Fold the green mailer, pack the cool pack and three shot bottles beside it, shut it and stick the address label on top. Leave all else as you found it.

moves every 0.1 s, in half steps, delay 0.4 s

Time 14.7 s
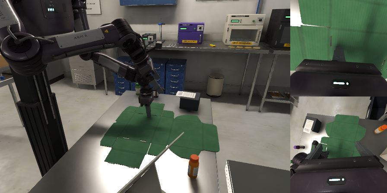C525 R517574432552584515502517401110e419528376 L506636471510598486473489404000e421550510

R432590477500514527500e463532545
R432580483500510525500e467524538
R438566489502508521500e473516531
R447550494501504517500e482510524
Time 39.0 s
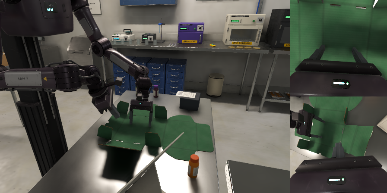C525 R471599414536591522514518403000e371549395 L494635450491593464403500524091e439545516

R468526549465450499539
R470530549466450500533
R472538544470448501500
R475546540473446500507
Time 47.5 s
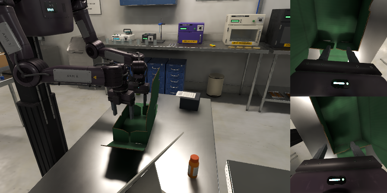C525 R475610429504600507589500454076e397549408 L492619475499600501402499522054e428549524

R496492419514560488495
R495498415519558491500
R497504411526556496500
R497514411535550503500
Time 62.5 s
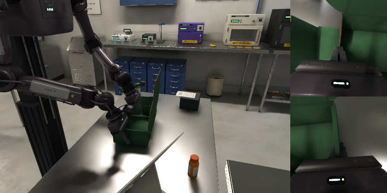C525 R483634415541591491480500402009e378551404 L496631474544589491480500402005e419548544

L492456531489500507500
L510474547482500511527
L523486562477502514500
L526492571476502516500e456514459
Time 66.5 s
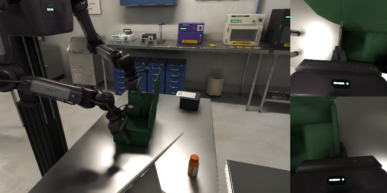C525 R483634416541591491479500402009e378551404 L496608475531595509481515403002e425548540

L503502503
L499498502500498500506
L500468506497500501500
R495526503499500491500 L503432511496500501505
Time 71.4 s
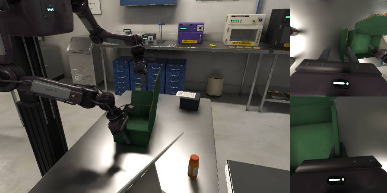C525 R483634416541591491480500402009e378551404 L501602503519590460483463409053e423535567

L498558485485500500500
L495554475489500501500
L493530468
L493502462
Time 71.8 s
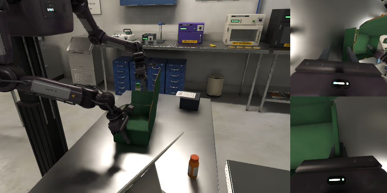C525 R483635416541591491480500402009e378551404 L501613504517583448484450415053e421536566

L490484453500498500500
L489478448
L488480444500500500500
L487484441
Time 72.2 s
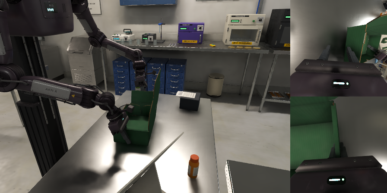C525 R483635416541591491480500402009e378551404 L500621499516580442484444418053e423540561

L486488437498500499500
L487492435
L488496438
L491500443503500497503
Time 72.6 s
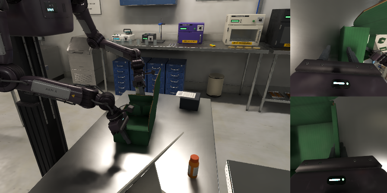C525 R483635416541591492480500402009e378551404 L498617488517580442485444418053e421542558

L492504460508498496500
L495506475512498495500
L496514486521500494500
L499522491528500492490
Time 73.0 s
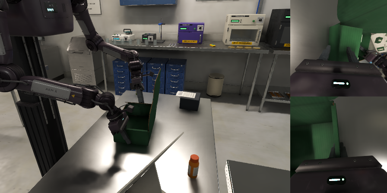C525 R483635416541591492480500402009e378551404 L495616474518579442485444419053e420545553

L498528493531498489500
L500528494532496485489
L499526497530496484500
L495528494526498483500
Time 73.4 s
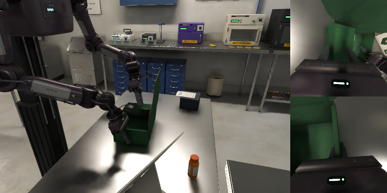C525 R483635416541591491480500402009e378551404 L495618470522585452483455412056e420546549

L497530497524500482500
L498530499522500484500
L499534497519500487500
L501538498513500492494
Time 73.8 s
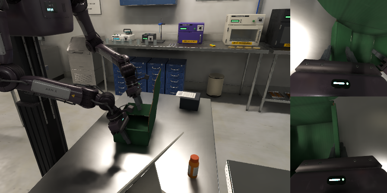C525 R483635416541591491480500402009e378551404 L495622470533591475482480404046e421546548

L502528501
L501516503500500500481
L501506509500500500500
L501500511500500500490
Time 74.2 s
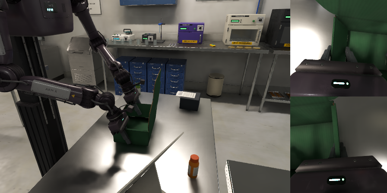C525 R483635416541591491480500402009e378552404 L495628470544589490481499402046e426545547

L500498506500500500490
L503494509500500500490
L503496509500500500490
L503498509501500498490
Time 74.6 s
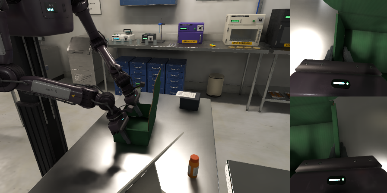C525 R483635416541591491480500402009e378551404 L495631472544589492481500402029e428545546

L504500508501500498484
L501498503500500500490
L502498501502500501491
hold
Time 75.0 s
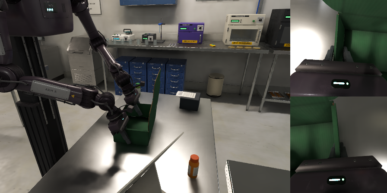C525 R483635416541591492480500402009e378552404 L495631473544589491481499402025e427545547

hold
hold
L499500496500500500496
hold
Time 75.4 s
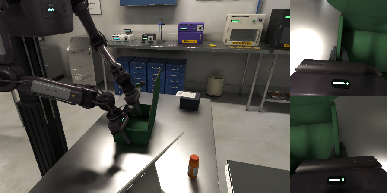C525 R483635416541591491480500402009e378551404 L496631474544589491481500402012e427545548

hold
R494526505499500491510 L497512497
R494526505499500491504 L499524497
L499534497
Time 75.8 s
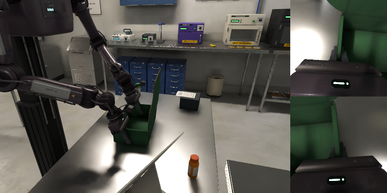C525 R483635416541591491480500402009e378551404 L496631474544589491481500402010e427545548

L496540499
L496540499
L494538498499500502504
L494538498e506502487
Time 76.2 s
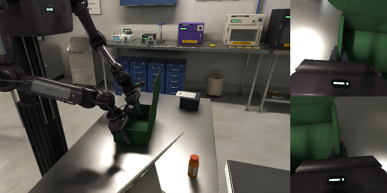C525 R483635416541591491480500402015e379551404 L496631475545589491481500402009e427545548

hold
hold
hold
R491528501
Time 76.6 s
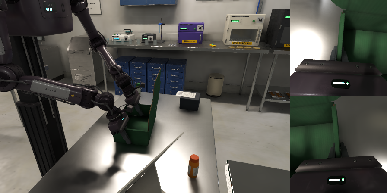C525 R483634416542590492480501402013e379551404 L496633474545589491481500402009e427545547

L498528499
hold
hold
R496512501 L501510498
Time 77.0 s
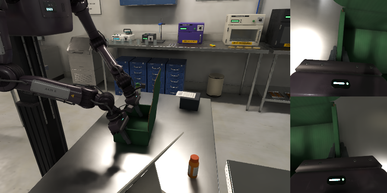C525 R483634416542590492480501402013e379551404 L496634474543590491481499402013e428545546

R498498499497500495515 L499496497502498494515
R500494500 L501494498
L499496497
hold
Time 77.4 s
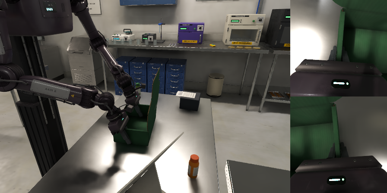C525 R483634416542590492480500402013e379551404 L496634474542590491481499402013e428545546

hold
hold
L499500502500500500500
hold
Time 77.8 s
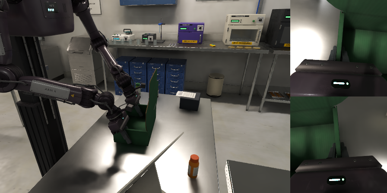C525 R484633416544590491480500402022e377551403 L496633474544589492481500402019e427545547

L498502499
hold
hold
hold
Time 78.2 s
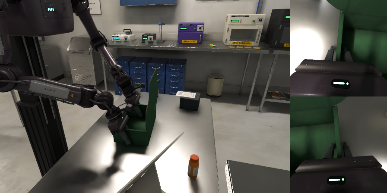C525 R483633416544589491480500402028e377551403 L496633474545589492481500402028e428545547

hold
L497500501
R499502497
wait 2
R480464502 L480464504
R462428507 L462426507
R453412510 L453410508
R450412505501498498516 L458414514500500500505
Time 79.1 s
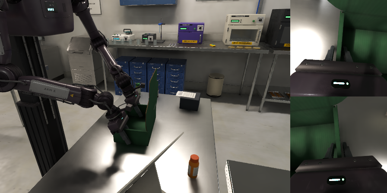C525 R483633416544589491480500402028e377551403 L496633474544589492481500402028e427545547

R453420475501486496500 L491430543
R455430442502474494531 L525448573498500499511e469480547
R454432427500470492500e420476506 L542456587e464480541
R452432426501468490540e436478516 L541454588499502502517e462486528
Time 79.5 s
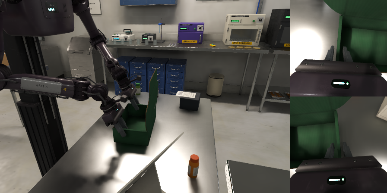C525 R477621417544589491480500402028e368550400 L489621475544589492481500402028e424542555

R448434425500468492500e460484513 L539454588
R443442421501470496521e480488491 L539454590499500502506
R438462416501478503500e492488466 L541454588
R436486411501486509500 L542456587498500499505
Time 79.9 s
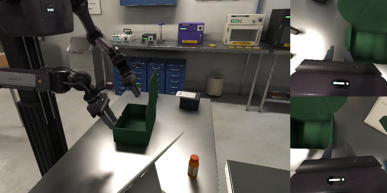C525 R467604407549587499495501400048e351545398 L492608489544589491481499402038e417538565

R436516409499496516500 L540460586499502502500
R438540409497506524500 L538466585501502504504
R438554411497512529500 L543482583503504505500e537480516
R437558413497514530503 L546506580505506510500
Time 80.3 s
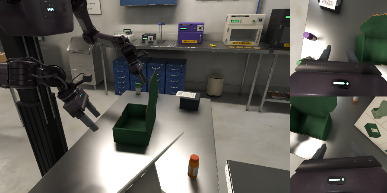C525 R455592390551585510517501401083e344542396 L501597509543590490480498402051e411536569

R437560415495514530500 L547536571508510515500
R438558416495514530500 L545554558509512518500
R437558415495514530500 L525538533
R439552420494514527500e528496471 L505510510503502503500
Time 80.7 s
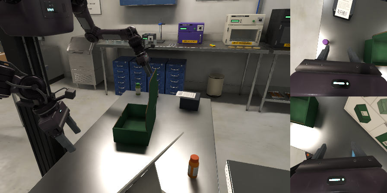C525 R441599370537593508514503401083e344538386 L511591527541591489478497402060e415532572

R459532451497508518500
L496496501
L497500503
R501498503
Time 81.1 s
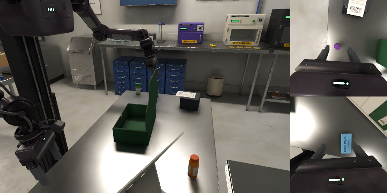C525 R428612351515599502503502400086e348535378 L520599539530595491472500404060e427530571

hold
hold
hold
hold
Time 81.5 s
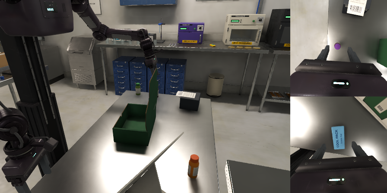C525 R422617345507600501499501400086e350535376 L520599539530595491472500404060e427530571

hold
hold
hold
R499498502
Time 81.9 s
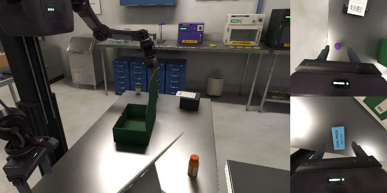C525 R423617345507600500499500400086e350535376 L520599539530595491472500404060e427530571

L499498502
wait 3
R496530501 L496532501
R492562500500502500495 L496562501500500500495
R494568500 L494570498
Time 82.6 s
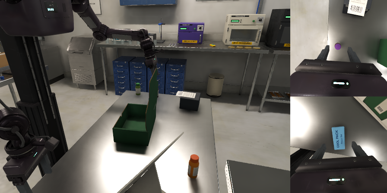C525 R423616345507600500499500400086e350535376 L520599540530595491472500404060e428530571

R496558501498500499487 L496560499500500500486
R496550501 L497552501
R496542499 L498542499
R498524499 L498524499
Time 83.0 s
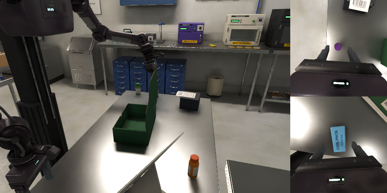C525 R422625345507600501498501400086e351536377 L520608540530595491472500404060e427532570

L497506501
hold
R497498501500500500478 L497498501500500500478
hold
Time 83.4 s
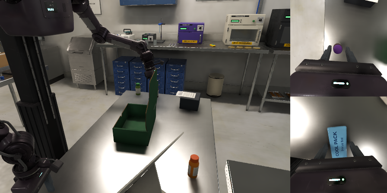C525 R422636345507600500499500400073e353537377 L519619539529595491472500404046e427534567

hold
hold
hold
hold
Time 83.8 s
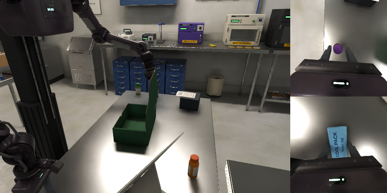C525 R422636345507600500499500400055e353538377 L519619540530595491472500404046e427534567

R497494501 L498494499
R499462502501500498500 L498470499501500498495
R504428508 L496444499
R514424523499502496500 L492438493499500497500
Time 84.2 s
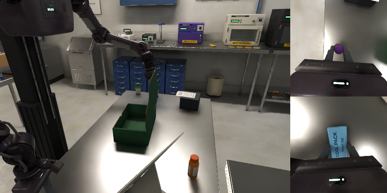C525 R422636345507600500499500400055e353538377 L519619540530595491472500404029e427534567

R525440539500504494500 L486448483499498497500
R543450557499504491500 L482458471499498496500
R555452572497504489500 L477466461498498493500
R559452579498504487500 L471470451499498491500
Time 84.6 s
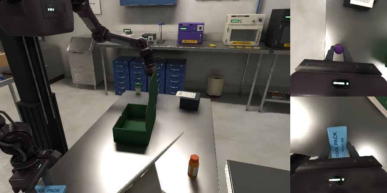C525 R423626346509600500498500400055e350536377 L519611539531595492472501404028e426533569

R556454581498506487500 L467470446499496489500
R558460581499506489500e520526538 L465472443497496489500
R561464580499506491500 L467474444497498489500
R562474582500504494500 L470478442497498489500
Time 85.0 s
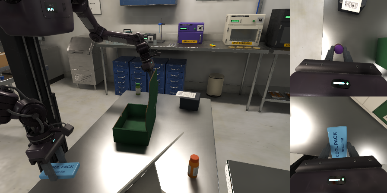C525 R433615359516599498495498400055e349538382 L515603532535593491474501404028e422533570

R564486583501504498500 L470482440497498489500
R564494583502506501500 L470486440497498491500
R562500582503506503500 L470488440497498491500
R562504584503506505500 L473492439497498489500
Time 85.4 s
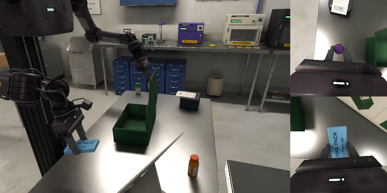C525 R446606377523597495490497400055e352543390 L508597519543590491476502403028e415534571

R562504584503506505500 L475494440497498489500
R562504582503506505500 L475496440495498488500
R560506582503506505500 L476496438495498488500
R555508578502504507500 L475496440497498489500
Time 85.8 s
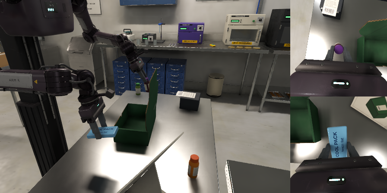C525 R461606396521598496486499401055e364549396 L502594506549586490478501402028e411534571

R551510572503502509500 L475496440495498488500
R547512569503502509500 L475496440495498488500
R540514561503500509500 L476498444497496489500e551512470
R521508534502500507500 L482498465498498493500e534510477
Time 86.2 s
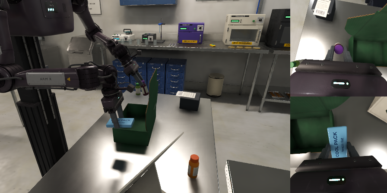C525 R474607412517599496482499402055e380551401 L497594494556582489479501402028e415532572

R505500510 Le511504491
hold
hold
hold
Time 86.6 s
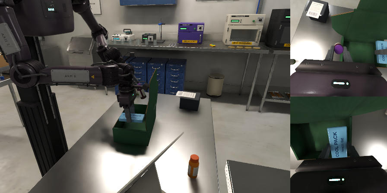C525 R485610428508600498481500402055e396550407 L492594480563577488481500402028e425534568

hold
R499500497 L499498497
L497498495
R497498497
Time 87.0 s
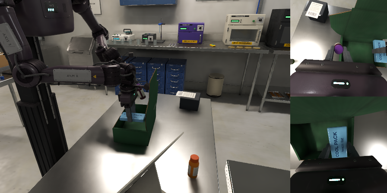C525 R485610429508600498481500402055e397549409 L492593480563576488481500402028e427534567

hold
hold
hold
R504538501
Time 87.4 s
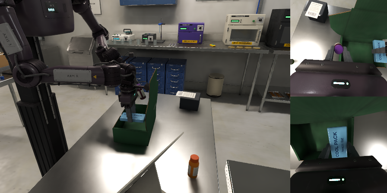C525 R485611429508600498481500402055e397549408 L492594479563576488481500402028e427534567

R508578500
R509590497
R508582496502500501500
R504566495
R501546498501500498510
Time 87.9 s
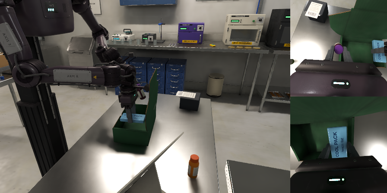C525 R486614429507600498481500402055e398549407 L492593480563576487481500402028e427534567

R498522499499500497508
hold
hold
L498498499
